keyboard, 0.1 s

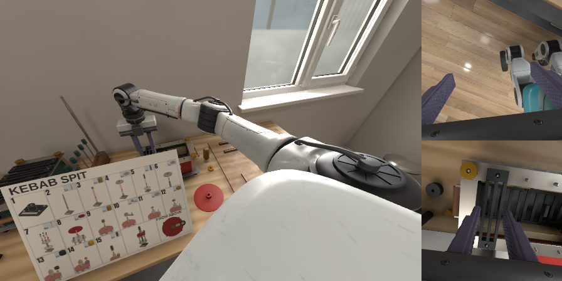R -274 421 455, 0 100 0, 94 0 33, 38. L -312 196 -197, 0 100 0, 61 0 79, 128. Base. Head -52 38. Camera 561, 0 61 79, 100 0 0

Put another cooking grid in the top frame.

R> d7 r14
